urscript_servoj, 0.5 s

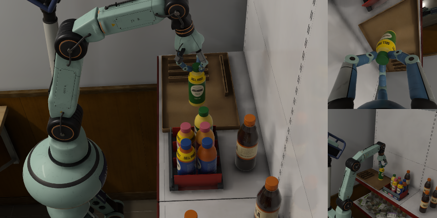R joints 2 4 68 3 89 -129, 470 -4 214, 23 3 -97, -59 80 -11, 25, tips 0 -21 146, 19 11 146, -16 10 145. Torso joints 304. Base. Camera 393 -1190 1199, -3 71 -70, 100 -2 -6
servoj([0.0341, 0.0624, 1.1864, 0.0459, 1.5608, -2.2476])
rq_move(210)
set_thumb([0.000, -0.021, 0.146])
set_index([0.019, 0.011, 0.146])
set_middle([-0.016, 0.010, 0.145])
set_torso([0.304])
set_base([0.000, 0.000, 0.0000])

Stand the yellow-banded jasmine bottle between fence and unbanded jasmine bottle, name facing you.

servoj([0.1080, 0.0602, 1.0779, -0.0940, 1.6887, -1.6596])
rq_move(236)
set_thumb([0.000, 0.002, 0.133])
set_index([-0.011, -0.007, 0.125])
set_middle([0.013, -0.007, 0.124])
